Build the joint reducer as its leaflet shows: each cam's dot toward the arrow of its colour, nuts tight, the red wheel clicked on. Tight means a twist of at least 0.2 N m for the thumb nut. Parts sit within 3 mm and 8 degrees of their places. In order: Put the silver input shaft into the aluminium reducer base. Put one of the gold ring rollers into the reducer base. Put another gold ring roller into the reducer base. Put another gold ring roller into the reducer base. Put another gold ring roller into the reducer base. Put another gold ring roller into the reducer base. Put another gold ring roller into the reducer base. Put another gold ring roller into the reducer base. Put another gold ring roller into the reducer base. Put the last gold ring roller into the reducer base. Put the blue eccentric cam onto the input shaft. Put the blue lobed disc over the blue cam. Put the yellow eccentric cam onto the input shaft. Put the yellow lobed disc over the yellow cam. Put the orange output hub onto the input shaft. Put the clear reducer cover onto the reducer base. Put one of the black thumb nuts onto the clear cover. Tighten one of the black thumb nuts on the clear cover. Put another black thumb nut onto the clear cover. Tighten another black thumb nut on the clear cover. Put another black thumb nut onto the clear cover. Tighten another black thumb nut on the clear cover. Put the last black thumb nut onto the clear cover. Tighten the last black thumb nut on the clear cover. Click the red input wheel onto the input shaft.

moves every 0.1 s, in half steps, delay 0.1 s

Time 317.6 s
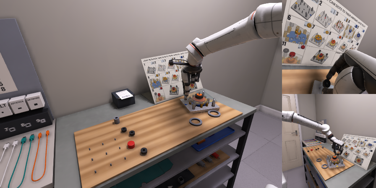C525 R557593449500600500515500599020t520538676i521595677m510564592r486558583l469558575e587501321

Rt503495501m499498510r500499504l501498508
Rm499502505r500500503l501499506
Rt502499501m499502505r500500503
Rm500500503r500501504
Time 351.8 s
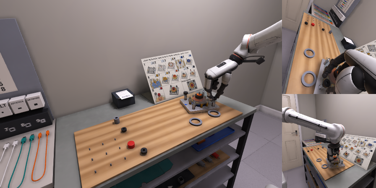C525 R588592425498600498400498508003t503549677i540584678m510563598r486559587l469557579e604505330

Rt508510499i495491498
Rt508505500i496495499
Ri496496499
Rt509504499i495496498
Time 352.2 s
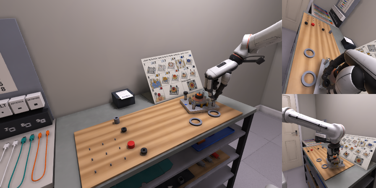C525 R589592425498600498400498508000t506553677i537580678m510563598r486559587l469557579e604505330

Rt510504499i494497498
Rt511504498i493497498
Rt512505498i493496498
Rt512506498i493495498
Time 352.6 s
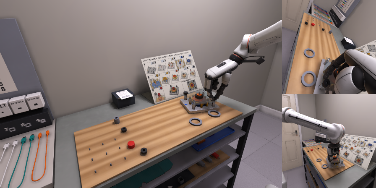C525 R588592425498600498400498508005t511548677i531585678m510563598r486559587l469557579e604505330

Rt511507497i494494497
Rt510509497i496493497
Rt504499500i497502500
Rt503496500i499505500
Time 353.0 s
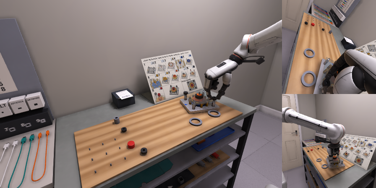C525 R588593425498600498400498508009t520545677i523587678m510563598r486559587l469557579e604505330

Rt500496500i500505500
Rt495498500i506503500
Rt487502500i512498500
Rt484507500i516493500
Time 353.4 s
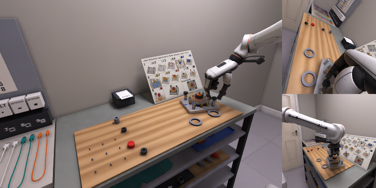C525 R588592425498600498400498508015t518542677i526592678m510563598r486559587l469557579e604505330

Rt486509500i513492500
Rt494509499i505492499
Rt502510499i498491499
Rt507510499i494490498
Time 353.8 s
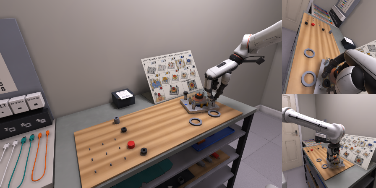C525 R588592425498600498400498508001t503551677i540583678m510563598r486559587l469557579e604505330

Rt508506500i495494499
Rt508504500
Rt509504499i496496498
Rt510504499i495496498
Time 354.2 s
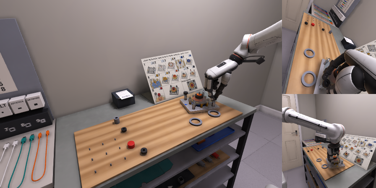C525 R588592425498600498400498508000t506552677i536581678m510563598r486559587l469557579e604505330

Rt511504498i494497497
Rt512504498i493496497
Rt512505498i493495498
Rt512507498i494494498
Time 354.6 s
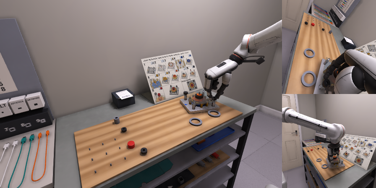C525 R588593425498600498400498508006t513548677i529586678m510563598r486559587l469557579e604505330

Rt510508498i495493498
Rt505500500i496501500
Rt504497500i498504500
Rt503496500i500505500
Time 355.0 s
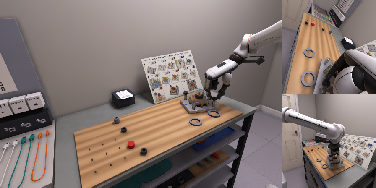C525 R588592425498600498400498508010t519545677i522588678m510563598r486559587l469557579e604505330

Rt498497500i503504500
Rt490500500i510500500
Rt484505500i515495500
Rt484509500i515492500
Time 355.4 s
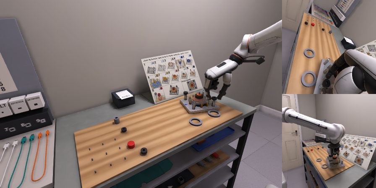C525 R588592425498600498400498508015t515542677i529592678m510563598r486559587l469557579e604505330

Rt491509499i509492499
Rt499510499i501491499
Rt506510499i496490498
Rt507509499i494491498
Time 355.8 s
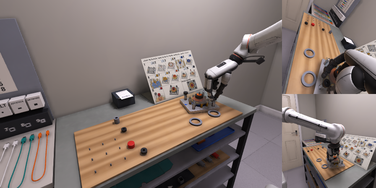C525 R588592425498600498400498508000t504553677i540581677m510563598r486559587l469557579e604505330

Rt508505500i496495499
Rt508504499i496496498
Rt509503499i495497498
Rt511503499i494497498
